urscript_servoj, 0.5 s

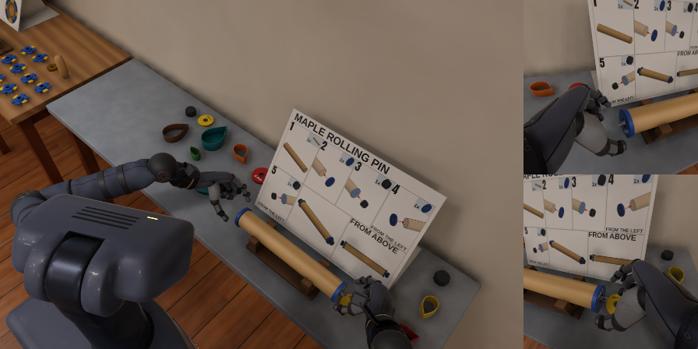R joints 14 48 -24 127 50 -56 59, 470 -128 874, 0 65 -76, 100 1 0, 45, tips 15 6 124, 15 88 125, 6 44 74, -10 40 64, -22 40 58. L joints 0 61 -9 121 71 -46 42, 470 232 869, 1 -64 -77, -100 -1 -1, 45, tips 15 -6 124, 15 -88 125, 6 -44 74, -10 -41 65, -22 -40 58. Torso joints 635. Base. Camera 19 -274 1795, 48 44 -76, 68 -73 0
servoj([0.2515, 0.8387, -0.4237, 2.2091, 0.8767, -0.9837, 1.0288]) # right
rq_move(135) # right
set_thumb([0.015, 0.006, 0.124]) # right
set_index([0.015, 0.088, 0.125]) # right
set_middle([0.006, 0.044, 0.074]) # right
set_ring([-0.010, 0.040, 0.064]) # right
set_little([-0.022, 0.040, 0.058]) # right
servoj([0.0078, 1.0654, -0.1486, 2.1096, 1.2367, -0.8112, 0.7299]) # left
rq_move(135) # left
set_thumb([0.015, -0.006, 0.124]) # left
set_index([0.015, -0.088, 0.125]) # left
set_middle([0.006, -0.044, 0.074]) # left
set_ring([-0.010, -0.041, 0.065]) # left
set_little([-0.022, -0.040, 0.058]) # left
set_torso([0.635])
set_base([0.000, 0.000, 0.0000])

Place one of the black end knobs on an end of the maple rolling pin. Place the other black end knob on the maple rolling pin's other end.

servoj([0.3086, 1.0213, -0.2894, 2.1278, 1.2173, -0.9669, 0.8592]) # right
rq_move(137) # right
set_ring([-0.010, 0.040, 0.066]) # right
set_little([-0.021, 0.039, 0.059]) # right
servoj([0.2220, 1.1873, -0.1979, 1.9209, 1.3090, -0.9657, 0.4627]) # left
set_thumb([0.014, -0.006, 0.124]) # left
set_middle([0.006, -0.044, 0.073]) # left
set_ring([-0.010, -0.041, 0.066]) # left
set_little([-0.021, -0.039, 0.059]) # left
set_base([0.000, 0.000, 0.0002])
